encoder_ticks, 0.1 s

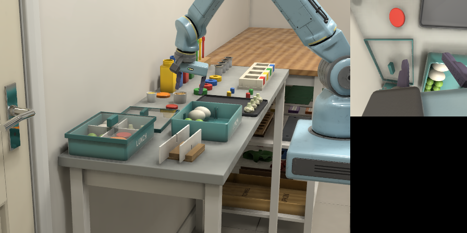R joints -20 33 -34 113 22 34 37, 555 -60 98, 20 -8 -98, -96 -19 -18, 64. Torso joints 520. Base. Camera 54 1686 516, 27 -92 -28, -96 -28 0
1820,2424,1657,3337,2304,2436,2465,64,520,0,0,2048

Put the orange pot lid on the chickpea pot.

1893,2462,1679,3258,2266,2449,2380,64,520,0,0,2048
